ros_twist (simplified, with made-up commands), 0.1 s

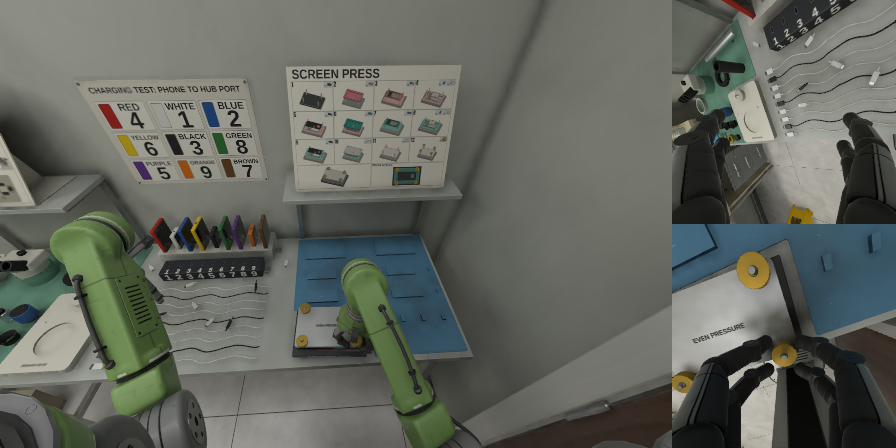R 388 -38 73, 0 0 -100, -24 -97 0, 23, tips 18 -20 147, 18 20 147, -18 20 146, -18 -20 146. L 417 505 223, 19 47 -86, -26 -82 -50, 126, tips 18 74 147, 18 -74 146, -18 -74 146, -18 74 147. Base. Camera 115 4 722, 74 3 -67, 4 -100 0

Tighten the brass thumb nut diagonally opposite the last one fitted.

right_twist: {linear: {x: 0.002, y: -0.001, z: -0.006}, angular: {x: 0.00, y: 0.00, z: 0.00}}
right_gripper: {position: 0.024}
right_thumb: {thumb_x: 0.000, thumb_y: 0.000, thumb_z: 0.000}
right_index: {index_x: 0.000, index_y: 0.000, index_z: 0.000}
right_middle: {middle_x: 0.000, middle_y: 0.000, middle_z: 0.000}
right_ring: {ring_x: 0.000, ring_y: 0.000, ring_z: 0.000}
left_twist: {linear: {x: 0.000, y: 0.000, z: 0.000}, angular: {x: 0.00, y: 0.00, z: 0.00}}
left_gripper: {position: 0.126}
left_thumb: {thumb_x: 0.000, thumb_y: 0.000, thumb_z: 0.000}
left_index: {index_x: 0.000, index_y: 0.000, index_z: 0.000}
left_middle: {middle_x: 0.000, middle_y: 0.000, middle_z: 0.000}
left_ring: {ring_x: 0.000, ring_y: 0.000, ring_z: 0.000}
cmd_vel: {linear: {x: 0.000, y: 0.000}, angular: {z: 0.00}}
